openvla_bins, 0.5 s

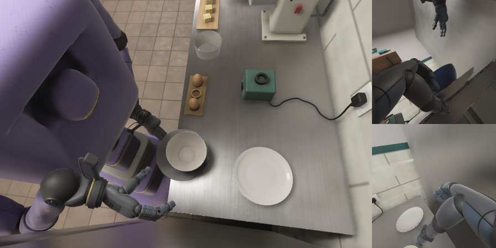R -69 153 485, 73 -19 65, 56 71 -42, 83, tips 17 -11 104, 26 92 107, 7 92 107. L -77 62 795, 74 66 14, -27 10 96, 11, tips 17 2 106, 26 -24 79, 7 -24 79. Camera 1681, -10 -39 -92

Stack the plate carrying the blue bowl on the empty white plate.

128 128 128 128 128 128 255 128 128 128 128 128 128 128 128 128 138 138 130 128 128 128 35 128 128 128 128 128 128 128 128 128
